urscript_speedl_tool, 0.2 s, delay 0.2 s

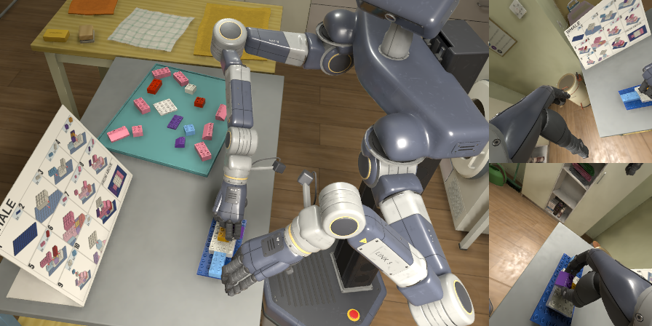R 24 958 635, 0 100 0, -19 0 -98, 26, tips 15 26 124, 24 67 125, 7 67 125, -10 43 56, -22 41 51. L 64 753 401, 0 100 0, 99 0 13, 96, tips 15 12 123, 21 -106 124, 4 -106 125, -13 -107 122, -28 -104 102. Base. Camera 1034, 4 74 67, 100 -5 0

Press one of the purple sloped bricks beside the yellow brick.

speedl(in_tool([-0.006, 0.002, 0.064, -0.05, -0.03, 0.00]), a=5) # right
rq_move(226) # right
set_thumb([0.000, 0.000, 0.000]) # right
set_index([0.000, 0.000, 0.000]) # right
set_middle([0.000, 0.000, 0.000]) # right
set_ring([0.000, 0.000, 0.000]) # right
set_little([0.000, 0.000, 0.000]) # right
speedl(in_tool([0.000, 0.000, 0.000, 0.00, 0.00, 0.00]), a=5) # left
rq_move(0) # left
set_thumb([0.000, 0.000, 0.000]) # left
set_index([0.000, 0.000, 0.000]) # left
set_middle([0.000, 0.000, 0.000]) # left
set_ring([0.000, 0.000, 0.000]) # left
set_little([0.000, 0.000, 0.000]) # left
set_base([0.000, 0.000, 0.00])
